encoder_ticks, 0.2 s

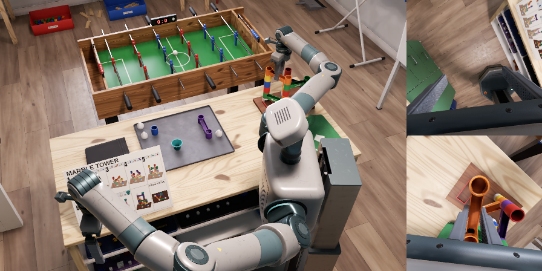R joints 93 133 -87 77 -93 94 -17, -33 -871 223, 0 0 -100, -62 -78 0, 24. L joints 131 36 -114 81 121 -98 40, 629 272 500, 0 0 -100, 0 -100 0, 128. Torso joints 736. Base. Camera 295 916 1610, 3 -70 -72, -100 -3 -2
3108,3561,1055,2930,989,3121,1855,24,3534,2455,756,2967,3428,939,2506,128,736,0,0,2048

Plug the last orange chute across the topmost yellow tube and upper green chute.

3112,3562,1052,2928,989,3118,1853,0,3535,2454,756,2966,3428,938,2507,128,736,0,0,2048
